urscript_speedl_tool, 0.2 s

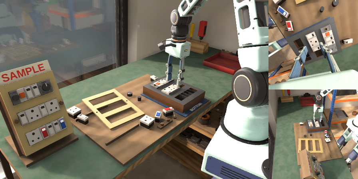R 195 489 988, 0 100 0, -59 0 80, 54. Base. Camera 611, 1 49 87, 100 -2 0

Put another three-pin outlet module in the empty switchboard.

speedl(in_tool([0.224, -0.091, 0.001, 0.02, 0.02, 1.23]), a=5)
rq_move(155)
set_base([0.000, 0.000, 0.00])
